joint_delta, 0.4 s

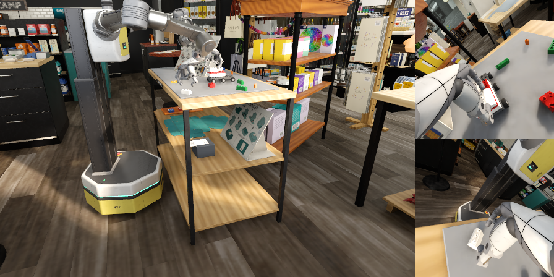R joints 71 76 -79 102 127 -89 -114, 500 -378 902, 0 0 -100, -86 52 0, 32, tips 14 17 124, 16 84 126, 7 47 80, -10 43 71. L joints 96 19 -95 94 60 -83 117, 662 -108 946, 0 2 -100, -96 -27 -1, 25, tips 15 -23 122, 17 -78 124, 7 -49 68, -11 -47 60. Torso joints 699. Base. Camera 525 -1754 1167, 5 92 -38, 100 -6 -2

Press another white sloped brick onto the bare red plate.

R500499500498500499499499t500500500i500500500m500500500r500500499 L497498498498497501501485t501489497i501511496m500501500r500501500 B500500500
